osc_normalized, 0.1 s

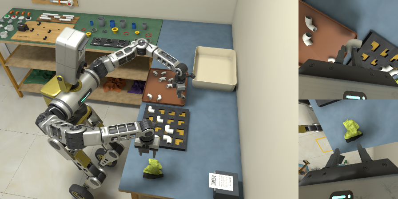R 533 -109 184, 0 0 -100, 97 26 0, 55. L 492 417 89, 0 0 -100, 53 -85 0, 21. Base. Camera 855 -704 1292, -31 61 -73, 90 44 -2

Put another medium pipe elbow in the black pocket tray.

[0.000, 0.000, 0.000, 0.000, 0.000, 0.000, 0.01, 0.060, -0.155, -0.001, -0.006, -0.002, -0.052, 1.00, 0.000, 0.000, 0.000]
